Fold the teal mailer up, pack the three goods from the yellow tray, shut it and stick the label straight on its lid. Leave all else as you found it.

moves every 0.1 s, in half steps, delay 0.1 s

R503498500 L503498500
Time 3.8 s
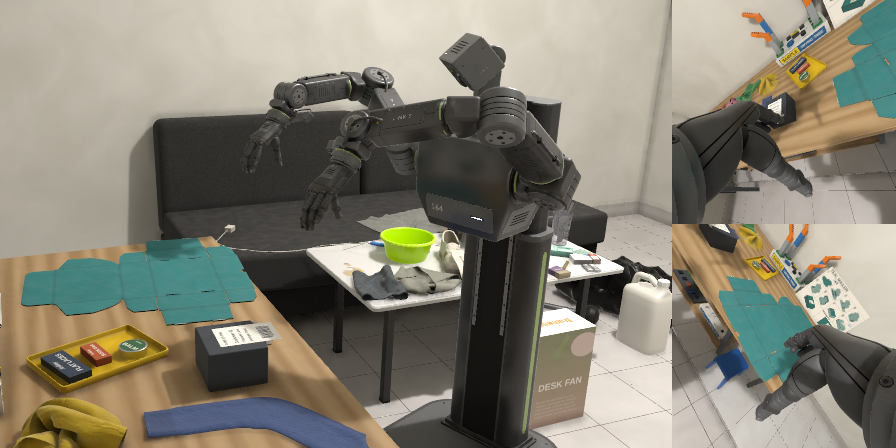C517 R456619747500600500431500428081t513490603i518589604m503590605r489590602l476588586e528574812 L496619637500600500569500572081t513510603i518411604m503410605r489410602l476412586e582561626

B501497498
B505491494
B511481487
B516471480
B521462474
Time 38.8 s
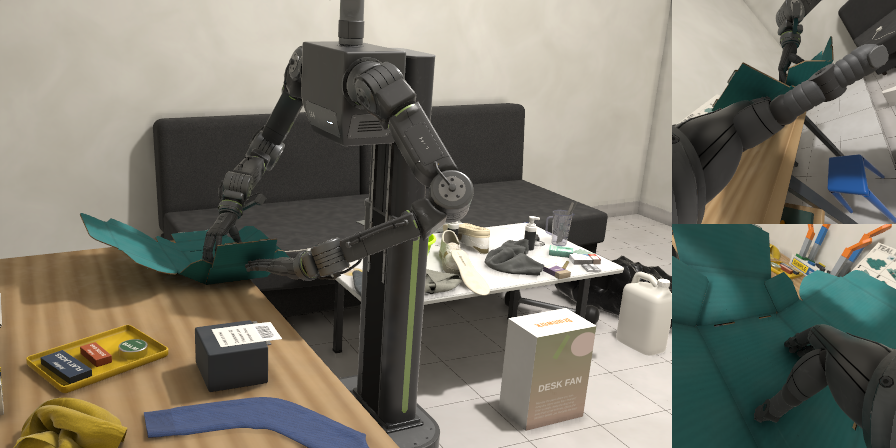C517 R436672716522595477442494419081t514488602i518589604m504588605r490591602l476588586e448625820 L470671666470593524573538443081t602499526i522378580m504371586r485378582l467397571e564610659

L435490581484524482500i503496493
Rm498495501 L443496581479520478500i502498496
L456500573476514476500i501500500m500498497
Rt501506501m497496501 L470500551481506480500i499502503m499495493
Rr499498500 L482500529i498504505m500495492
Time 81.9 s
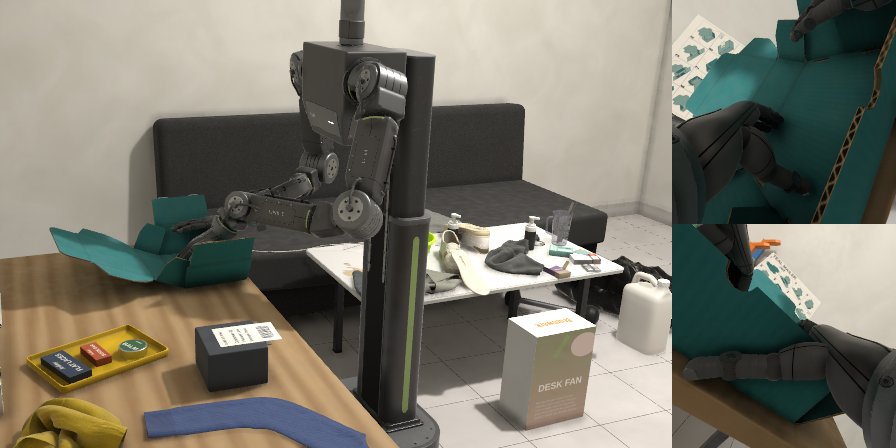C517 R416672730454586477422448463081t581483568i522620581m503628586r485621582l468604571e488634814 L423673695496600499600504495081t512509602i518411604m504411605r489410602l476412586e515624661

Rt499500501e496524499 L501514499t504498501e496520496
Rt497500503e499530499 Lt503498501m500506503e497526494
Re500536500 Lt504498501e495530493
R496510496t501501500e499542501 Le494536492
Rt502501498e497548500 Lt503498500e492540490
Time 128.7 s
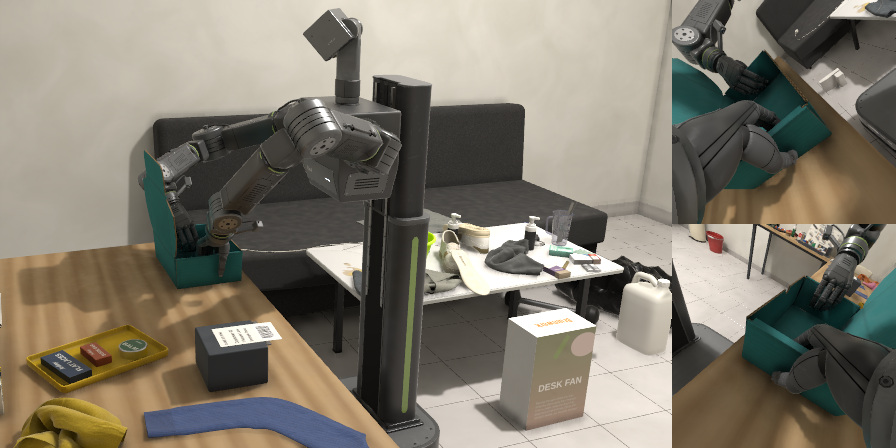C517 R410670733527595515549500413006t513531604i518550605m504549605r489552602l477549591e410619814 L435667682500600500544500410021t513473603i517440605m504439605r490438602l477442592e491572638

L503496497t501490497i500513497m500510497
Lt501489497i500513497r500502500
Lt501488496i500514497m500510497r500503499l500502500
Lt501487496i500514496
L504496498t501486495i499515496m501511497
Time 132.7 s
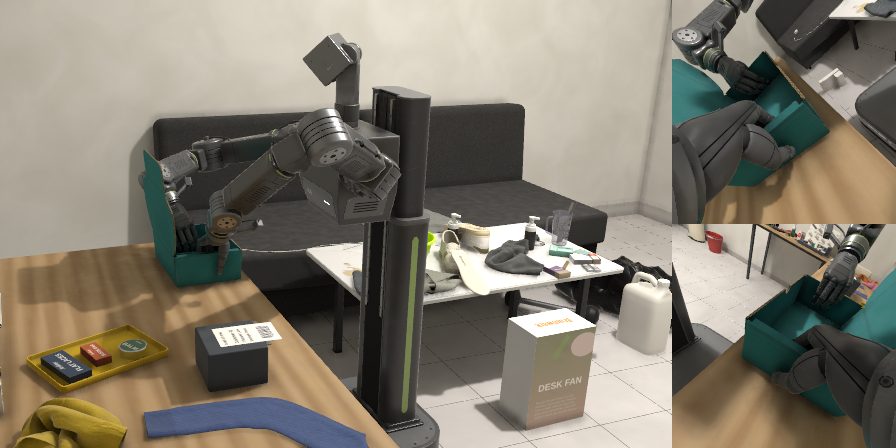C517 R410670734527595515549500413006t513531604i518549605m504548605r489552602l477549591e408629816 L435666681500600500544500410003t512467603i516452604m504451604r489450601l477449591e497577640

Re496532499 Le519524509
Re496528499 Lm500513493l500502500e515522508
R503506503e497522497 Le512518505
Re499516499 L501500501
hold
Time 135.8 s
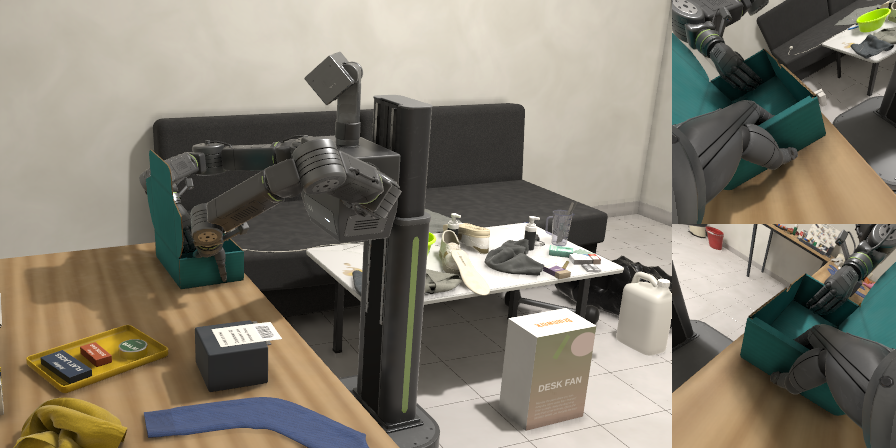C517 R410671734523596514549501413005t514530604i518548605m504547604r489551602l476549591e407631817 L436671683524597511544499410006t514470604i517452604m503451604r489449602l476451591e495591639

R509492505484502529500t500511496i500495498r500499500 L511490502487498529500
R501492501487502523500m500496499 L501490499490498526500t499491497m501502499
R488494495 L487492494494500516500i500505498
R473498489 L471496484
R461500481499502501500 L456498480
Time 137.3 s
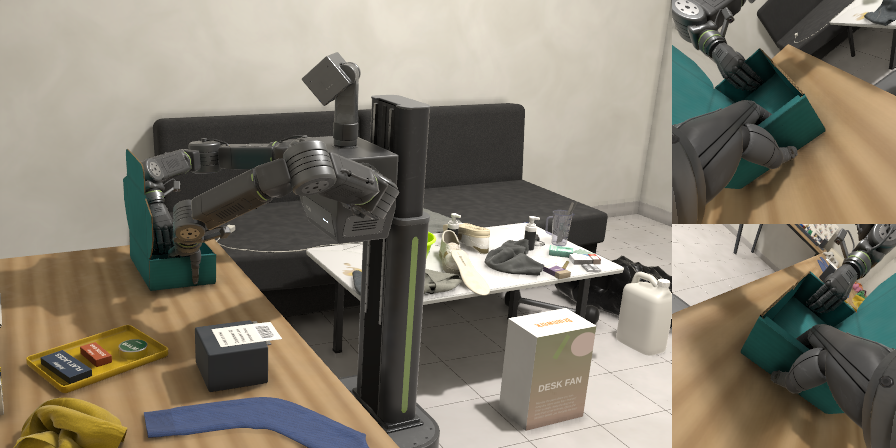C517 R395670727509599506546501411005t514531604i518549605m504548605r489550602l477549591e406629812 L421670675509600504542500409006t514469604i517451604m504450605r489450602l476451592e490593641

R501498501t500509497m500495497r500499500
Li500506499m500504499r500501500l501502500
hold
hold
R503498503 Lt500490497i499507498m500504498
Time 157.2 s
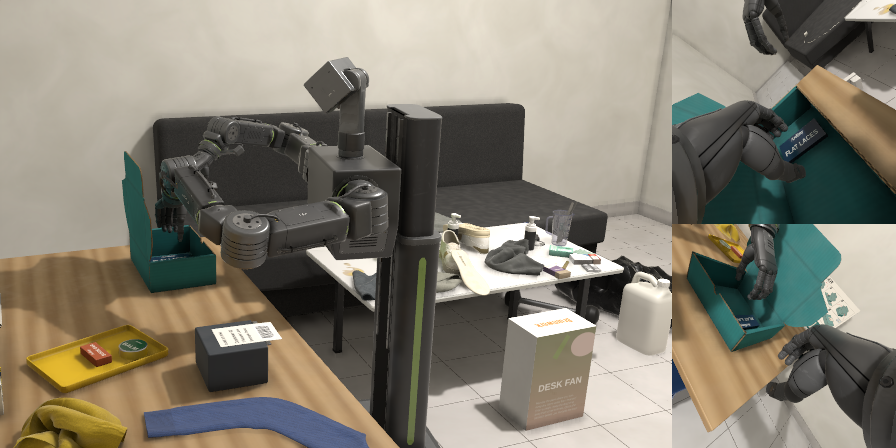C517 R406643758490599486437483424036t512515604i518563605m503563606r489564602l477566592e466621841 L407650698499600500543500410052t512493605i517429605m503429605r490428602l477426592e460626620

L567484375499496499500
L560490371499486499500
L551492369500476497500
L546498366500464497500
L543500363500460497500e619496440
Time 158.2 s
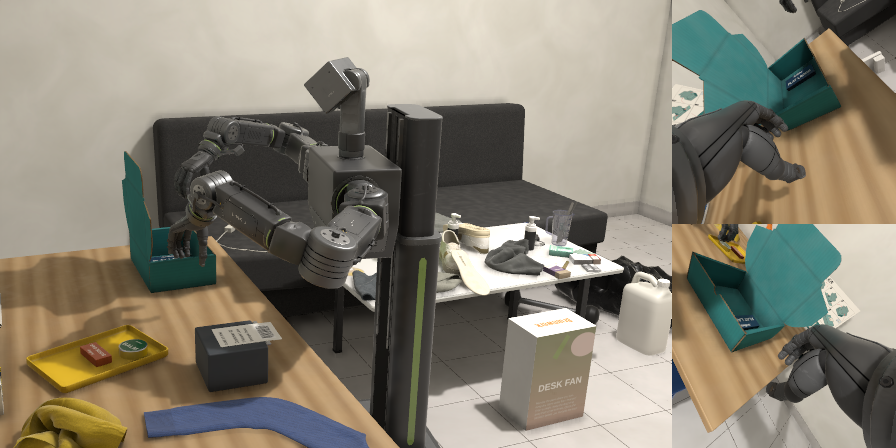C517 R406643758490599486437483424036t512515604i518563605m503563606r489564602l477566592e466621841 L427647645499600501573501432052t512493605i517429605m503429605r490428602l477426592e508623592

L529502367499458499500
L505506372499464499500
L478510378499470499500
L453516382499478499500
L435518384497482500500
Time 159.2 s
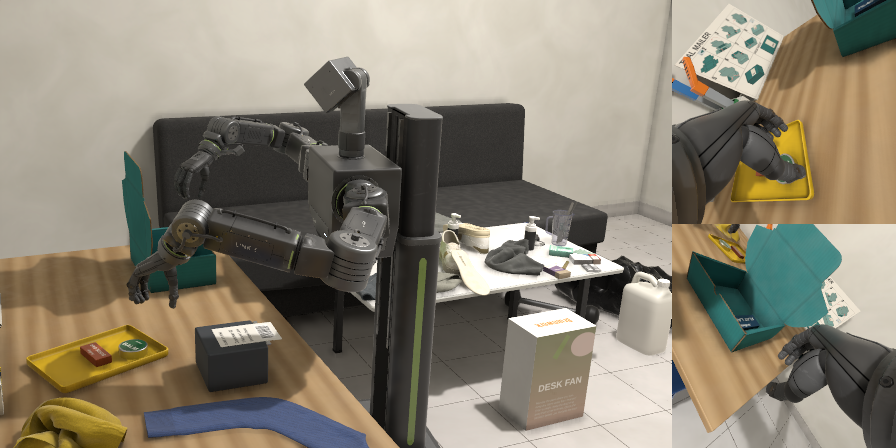C517 R406643758490599486437483424036t512515604i518563605m503563606r489564602l477566592e466621841 L415652597500600501593500463052t512493605i517429605m503429605r490428602l477426592e506625592

hold
hold
hold
hold
hold
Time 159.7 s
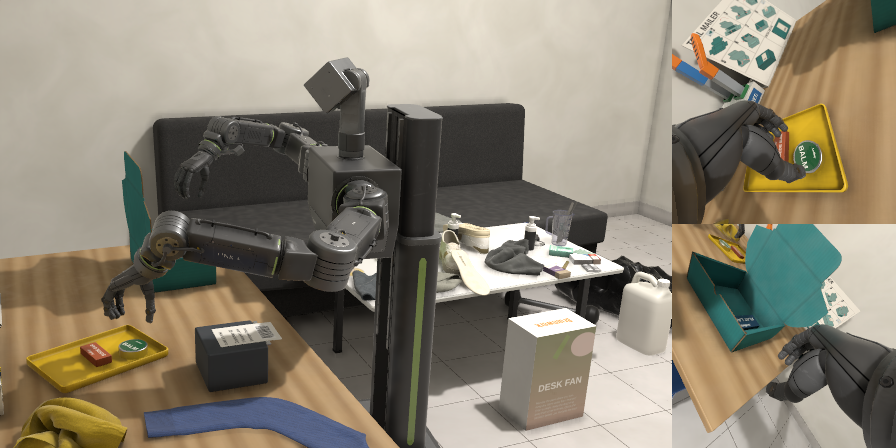C517 R406643758490599486437483424036t512515604i518563605m503563606r489564602l477566592e466621841 L409654589500600500594500465052t512493605i517429605m503429605r490428602l477426592e501625593

hold
hold
hold
L500496503
hold
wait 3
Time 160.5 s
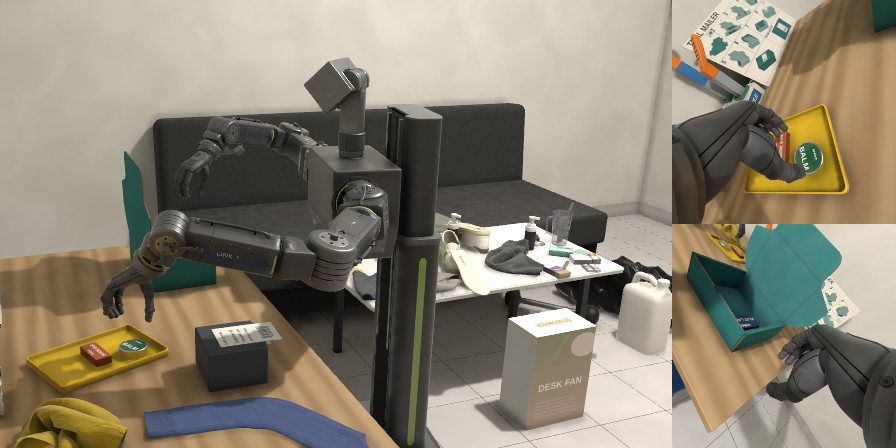C517 R406643758490599486437483424036t512515604i518563605m503563606r489564602l477566592e466621841 L409654590500600500594500465052t512493605i517429605m503429605r490428602l477426592e501625593

Lt500506499i500493500m500493500r500493500l500497499
Lt500508499i500491500m500491500r500492500l500495499
Lt500507500m500493500
Ll500497499
Ll499498499
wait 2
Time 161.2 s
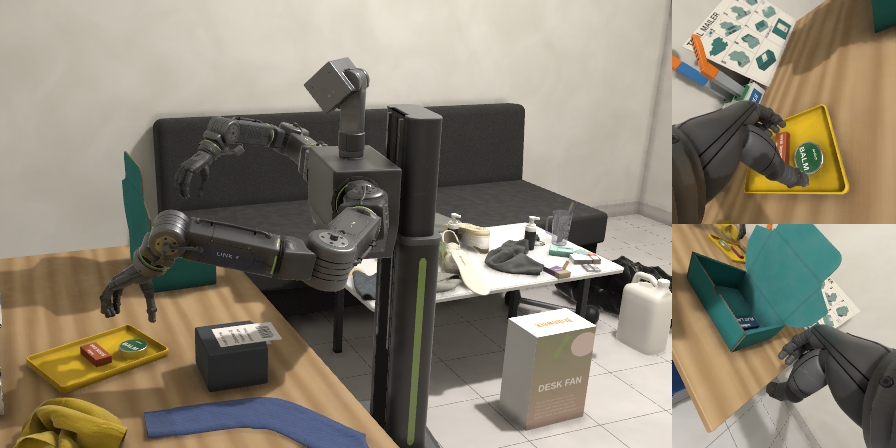C517 R406643758490599486437483424036t512515604i518563605m503563606r489564602l477566592e466621841 L409654590500600500594500465069t512502605i517420605m503420605r490420602l477420589e501625593

hold
L501516501
L501546501
L500572503
L500580503
L500572503
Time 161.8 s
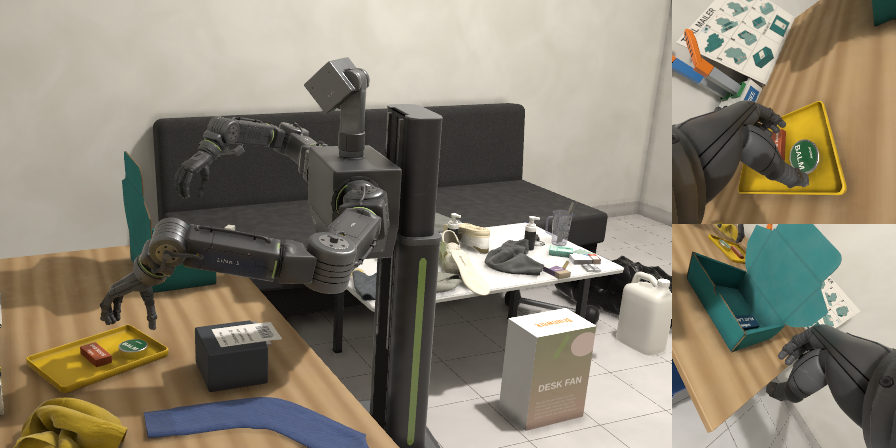C517 R406643758490599486437483424036t512515604i518563605m503563606r489564602l477566592e466621841 L408661590500600500594499466069t512502605i517420605m503420605r490420602l476419589e501628593

L501560501
L501544501
L503526500
hold
hold
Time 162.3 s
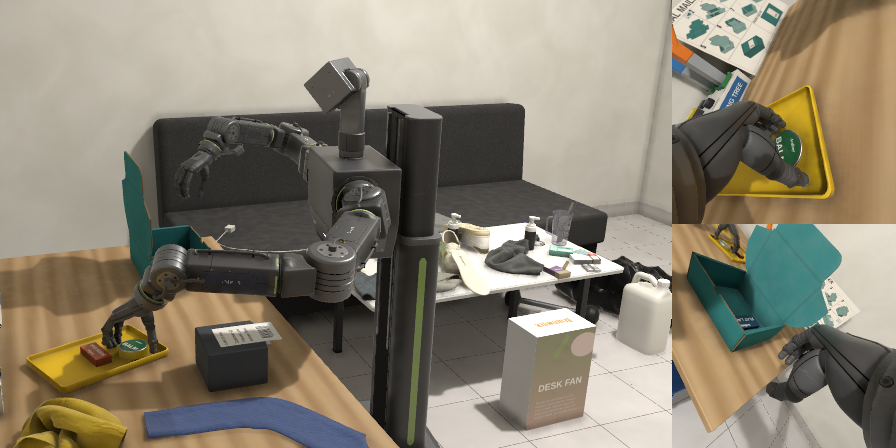C517 R406643758490599486437483424036t512515604i518563605m503563606r489564602l477566592e466621841 L408671590500600500594499465069t512502605i517420605m503420605r490420602l476419589e502630593

hold
hold
Lt500496500i500505500m500505500r500505500l501512502
hold
Li500505500m500505500r500505500l500510501
Lt500497500i500505500m500505500r500505500l500507501
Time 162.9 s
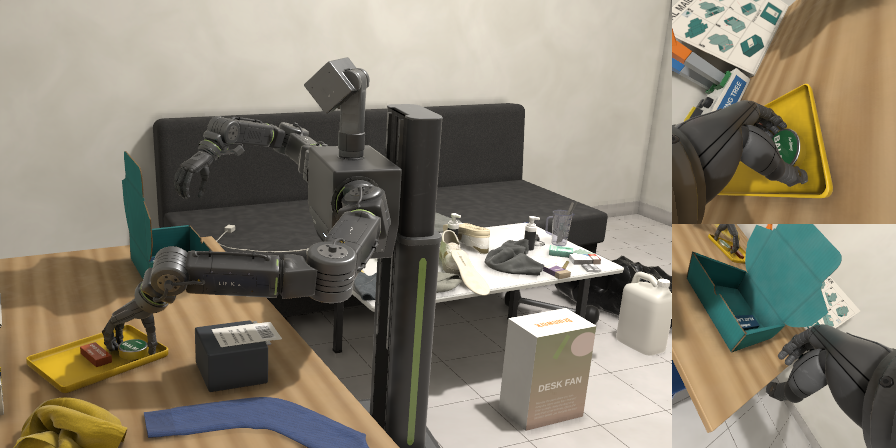C517 R406643758490599486437483424036t512515604i518563605m503563606r489564602l477566592e466621841 L408672590500600500594500465060t513498605i517425605m503425605r490425602l477431591e502631593

Lt500497500i500505500m500505500r500505500l500506500
Lt500497500i500505500m500505500r500505500l500506500
Lt500497500i500505500m500505500r500505500l500505500
Lt500496500i500505500m500505500r500505500l500505500
Lt500501500i500505500m501500500r500505500l500505500
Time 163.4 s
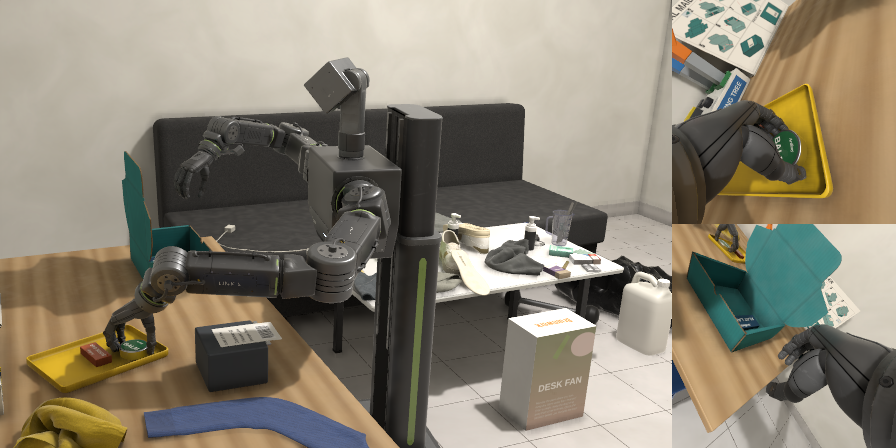C517 R406643758490599486437483424036t512515604i518563605m503563606r489564602l477566592e466621841 L408671590500600500594500465050t513495605i517432605m503431605r490433602l477440592e502631593

Lt500500499i501500500m501500500r500505500l500499500
Lt500494500i500501500m500501500l500494500
Lt500488500i500503500m500503500
Lt500487499i500506499m500504499
Lt500488499
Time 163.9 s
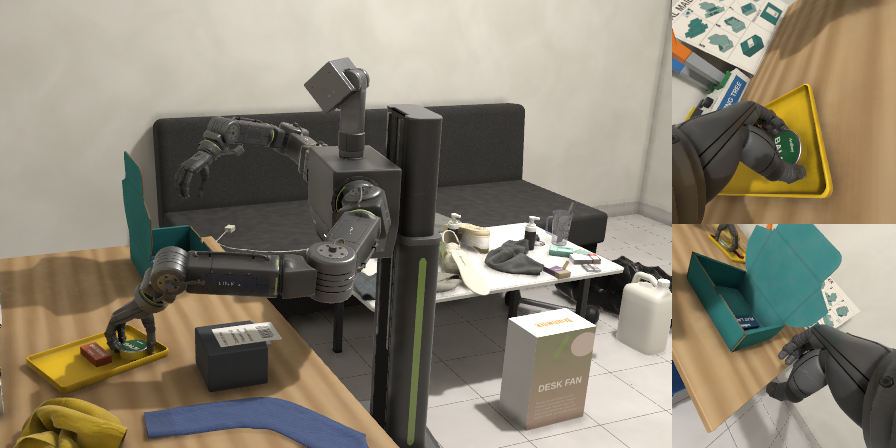C517 R406643758490599486437483424036t512515604i518563605m503563606r489564602l477566592e466621841 L408671590500600500594500465049t513494605i518433606m504431605r490436602l477437592e502631593

Lt500487499i500508499m500506499r500502500l500501500
hold
L501486501
L501462501r500503499
L501430501
L501396501e492466500
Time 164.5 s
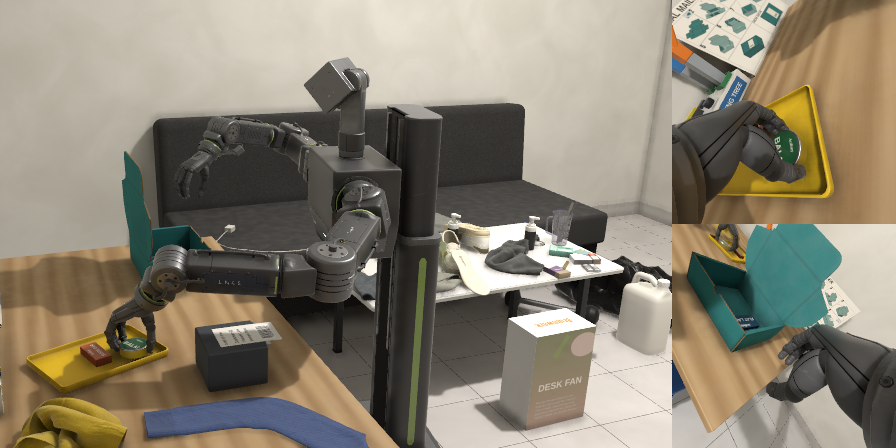C517 R406643758490599486437483424036t512515604i518563605m503563606r489564602l477566592e466621841 L408669590500600500594500465048t513494604i518435605m503432605r489437602l477437592e502629593

L501396501e490466502
L501426501e490474502
Le496486502
Lt498487499i499506499r500501500
hold
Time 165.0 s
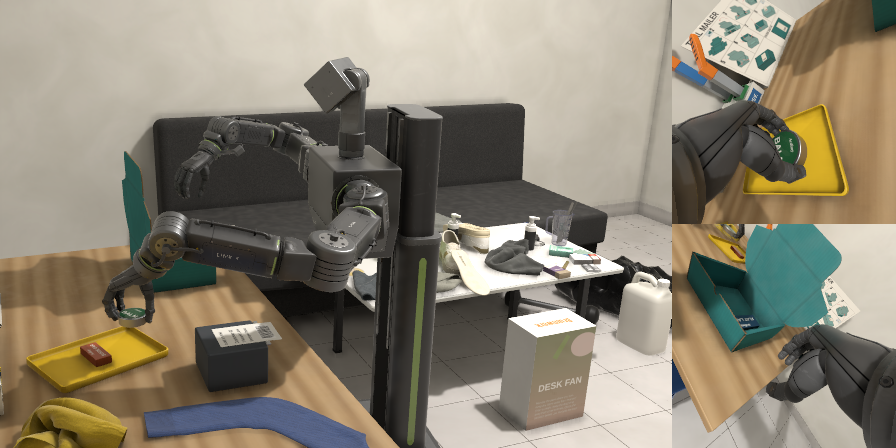C517 R406643758490599486437483424036t512515604i518563605m503563606r489564602l477566592e466621841 L408654590500600500594500465048t513494604i518435605m503432605r489437602l477437592e501625593

hold
hold
L527490535500504500500
L553484572500508500500
L576478601500512500500
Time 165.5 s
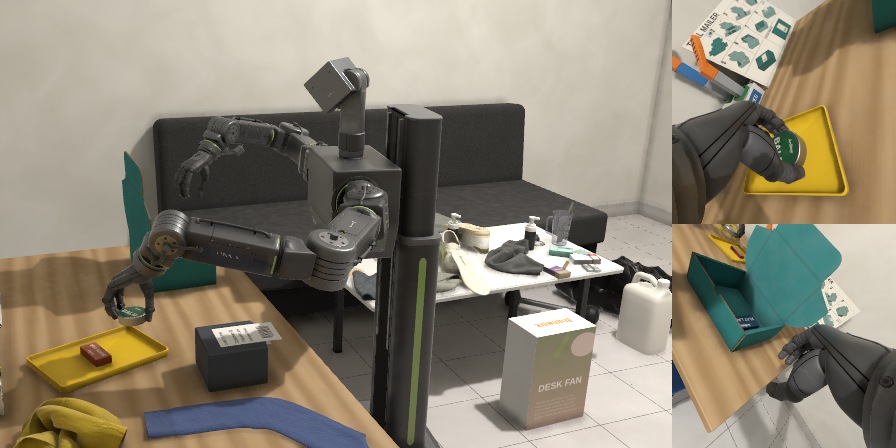C517 R406643758490599486437483424036t512515604i518563605m503563606r489564602l477566592e466621841 L409654591500600500594500465048t512494604i518435605m503432605r489436602l477437592e501625593

L586474613501514501500
L588474617501516501500
L587476619501516499500
L577478621501514499500
L563482624501514499500
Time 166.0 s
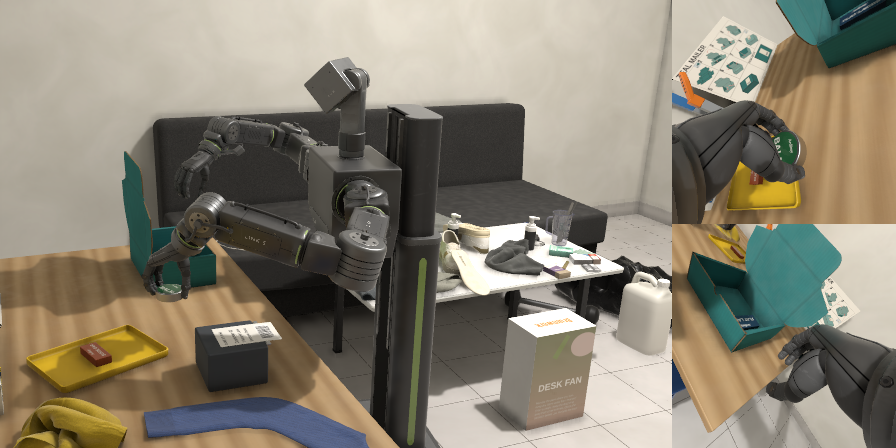C517 R406643758490599486437483424036t512515604i518563605m503563606r489564602l477566592e466621841 L425649614499600499590500456048t512494604i518435605m503432605r489436602l477437592e517623591

L536488630501512499500
L510492635501510499500t501487499r501502500
Re500500497 L489496641501510499500e423496508
L478498644503508500500
L475498644503508500500
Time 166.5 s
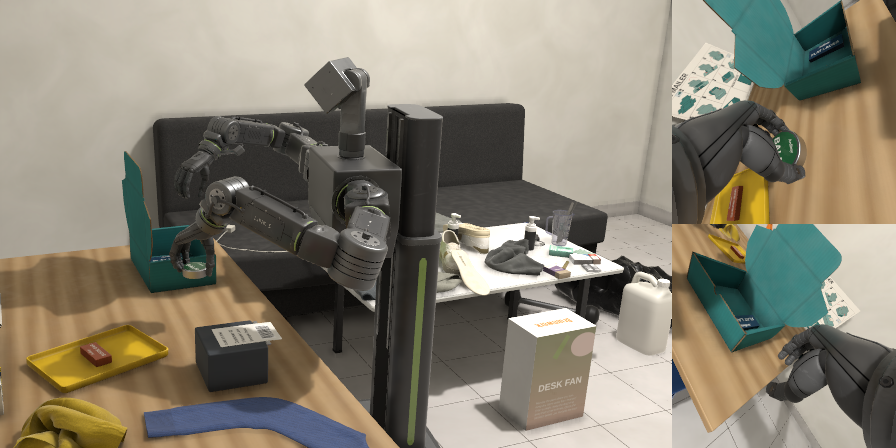C517 R406643758490599486437483424036t512515604i518563605m503563606r489564602l477566592e466621841 L429647640500600499586499450048t513494604i518435605m503432605r490437602l477437592e509623591

L473498646501508501500
L473498643501508501500
L472500644501508501500e375494552
L470504640501508501500e381490557
L469512636e390476562
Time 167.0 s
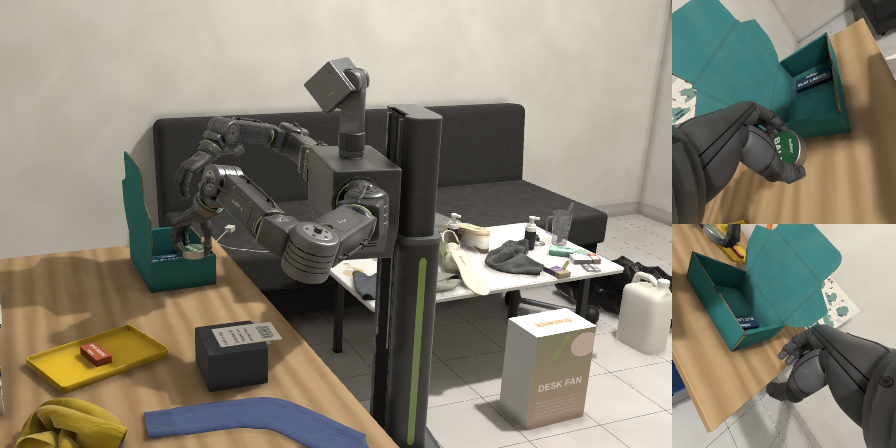C517 R406643758490599486437483424036t512515604i518563605m503563606r489564602l477566592e466621841 L424647665500600499584500446048t513494604i518435605m503432605r490437602l477437592e490622597

L469534618e405482563
L471554592
L479576559
L489590530
L496588510
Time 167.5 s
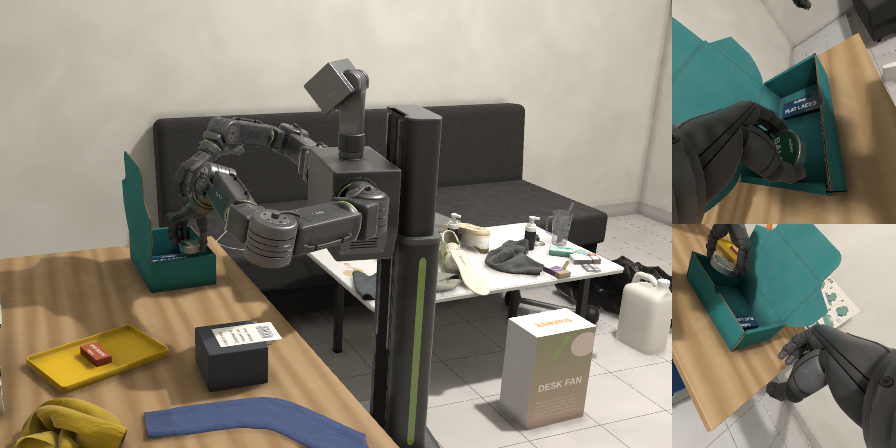C517 R406643758490599486437483424036t512515604i518563605m503563606r489564602l477566592e466622841 L417656688500600499583500444048t513494604i518435605m503432605r490437602l477437592e471623609

L501578501
L503564500e504542498
L503550500e503540503
L503534500e503524500
Lt499487499r500503499e501514501
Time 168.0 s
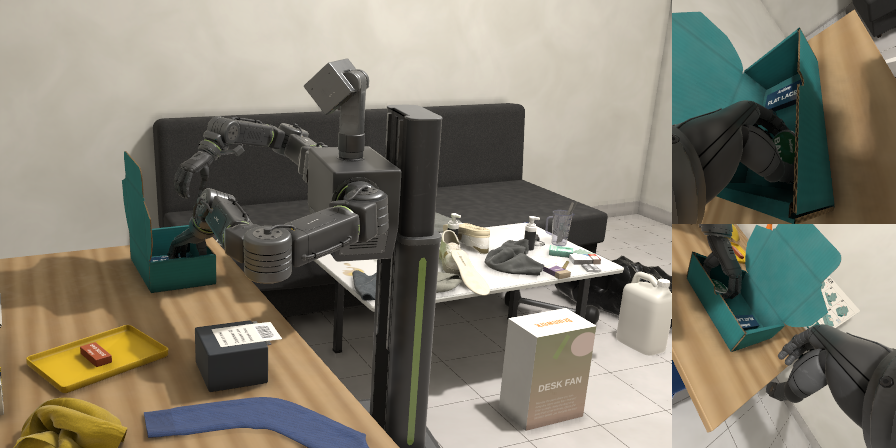C517 R406643758490599486437483424036t512515604i518563605m503563606r489564602l477566592e466621841 L417669689500600500583500444048t513494604i518435605m503432605r490437602l477437592e471629609

hold
L501500499
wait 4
L503498497
hold
hold
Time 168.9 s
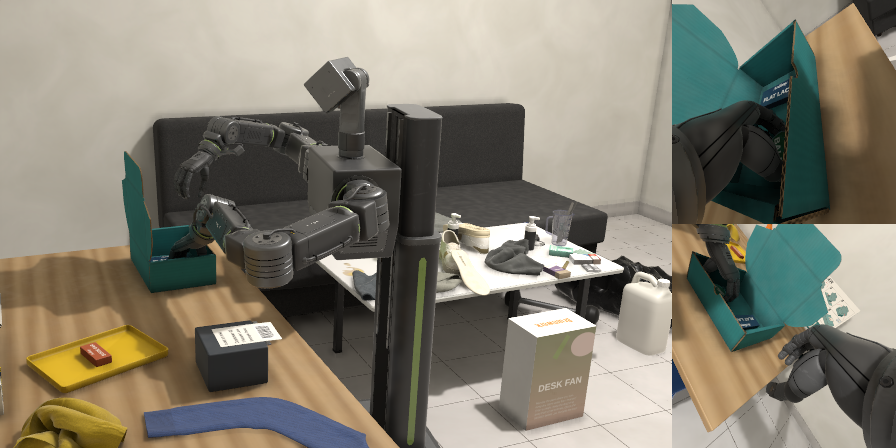C517 R406643758490599486437483424036t512515604i518563605m503563606r489564602l477566592e466621841 L417672689500600500583500444048t513494604i518435605m503432605r489437602l477437592e472631609

hold
Lt499490500i500504500m500504500r500501500
Lt500497500i500501500m500501500
Lt500501500i500499500m500499500r500499500l500499500
Lt500501500i500499500m500499500r500499500l500498500
Lt500501500i500498500m500498500r500498500l500497500
Lt500502500i500497500m500497500r500497500l500497500
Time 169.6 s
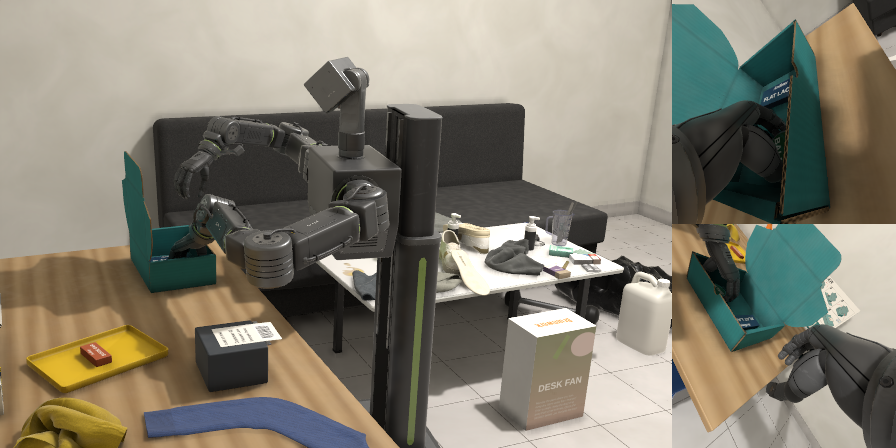C517 R406643758490599486437483424036t512515604i518563605m503563606r489564602l477566592e466621841 L417672688500600500583500444051t512496604i518433605m503431606r489436602l477436592e472631609

Lt500504500i500494500m500495500r500494500l500495500
Lt500502500i500494500r500491500l500492500
Lt500499500
hold
L504496498t500498500r500498500
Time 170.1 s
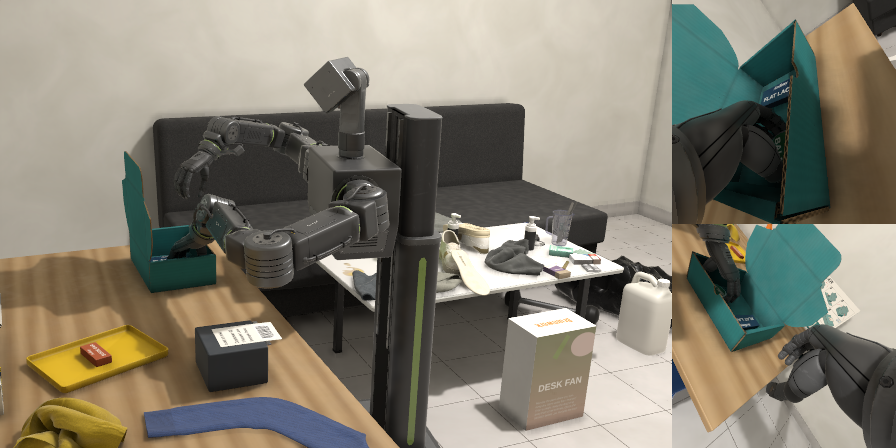C517 R406643758490599486437483424036t512515604i518563605m503563606r489564602l477566592e466621841 L417672688500600500583500444059t513497604i518426605m503426606r489426602l477426592e472631609

L504480498
L503458497t500499500
L501432499
L503412497
L508402488
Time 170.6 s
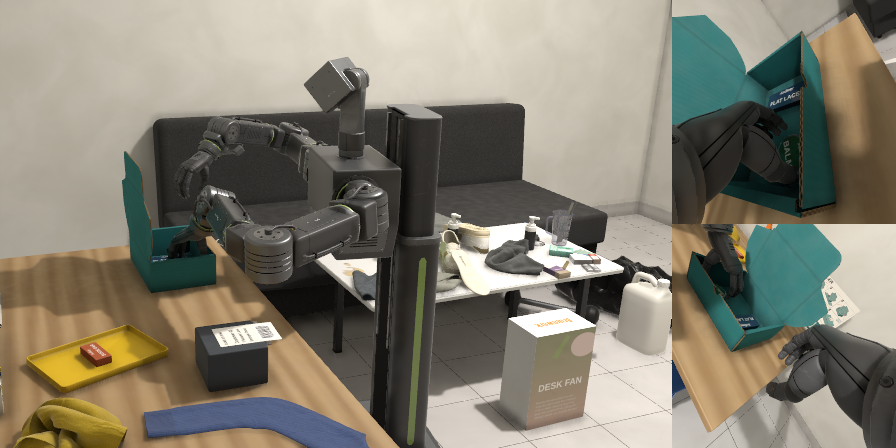C517 R406643758490599486437483424036t512515604i518563605m503563606r489564602l477566592e466621841 L417663688500600500583500444058t513496604i518426605m503426606r489425602l477426592e471627608

L514400472
L525416439
L534436409500496500500
L538462383500492500500
L536480368499488499500e613496438
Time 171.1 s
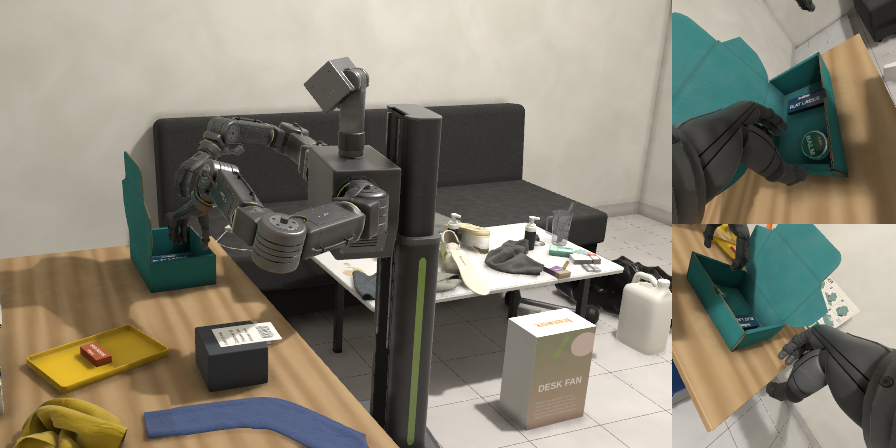C517 R406643758490599486437483424036t512515604i518563605m503563606r489564602l477566592e466621841 L421648679499600500583501445058t513496604i518426605m503426606r489425602l477426592e477621604

L534492361499486499500e622498443
L532498357499486499500
L532500357500486500500
L532500357500486500500
L532500357499484499500
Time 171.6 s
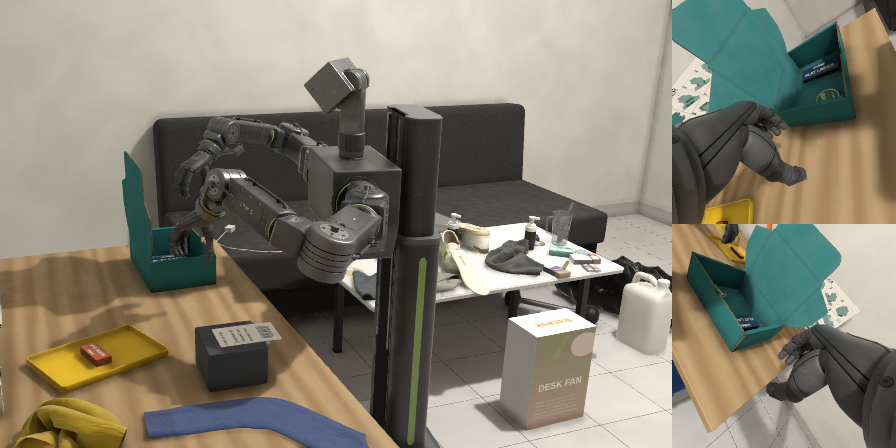C517 R406643758490599486437483424036t512515604i518563605m503563606r489564602l477566592e466621841 L428647649499600500588501453058t513496604i518426605m503426606r489425602l477426592e505621592

L530500360499484499500
L517500370499478499500
L500502381500472500500
L476504398500462500500
L455508413499456499500
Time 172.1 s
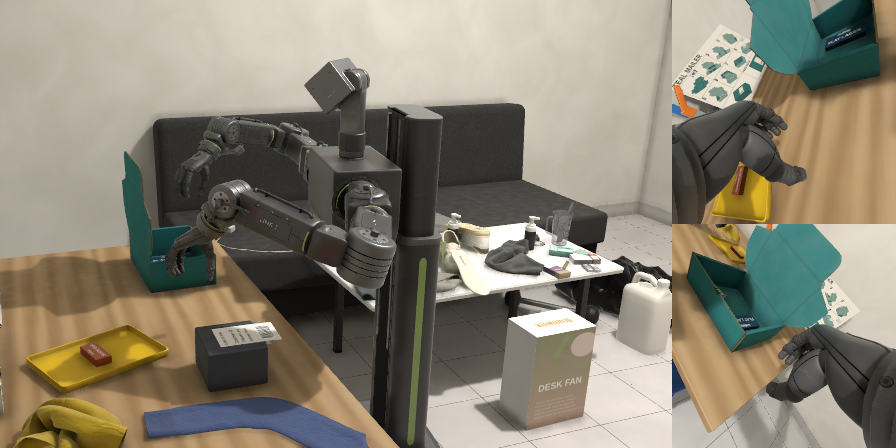C517 R406643758490599486437483424036t512515604i518563605m503563606r489564602l477566592e466621841 L430647626500600500594500465058t513496604i518426605m503426606r489425602l477426592e518622591

L439510424499450499500
L433512428497448500500
L431512430499446501500e449500505
L431510430499446501500e446498506
L430510431499446501500e439498507
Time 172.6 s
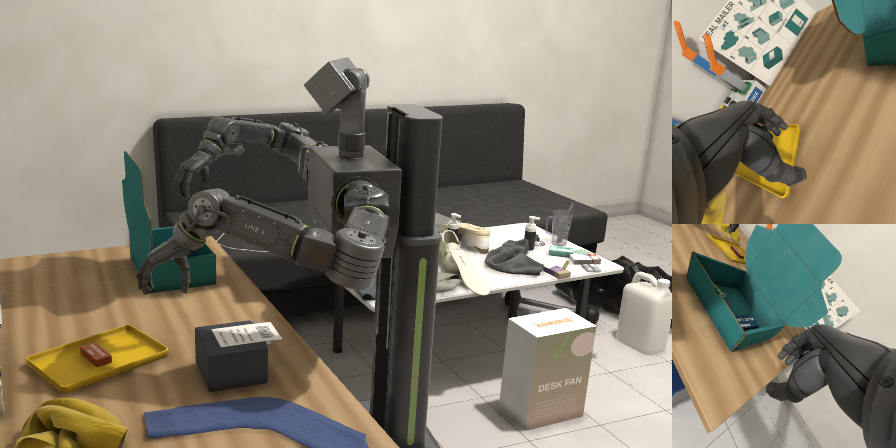C517 R406643758490599486437483424036t512515604i518563605m503563606r489564602l477566592e466621841 L417650609501600501600499502058t513496604i518426605m503426606r489425602l477426592e511623591

L430510431499446501500e435500509
L427512431497446503500e431502513
L427512431496446502500e429500516
L429510433497446500500e425500521
L430510431499446501500e421498525
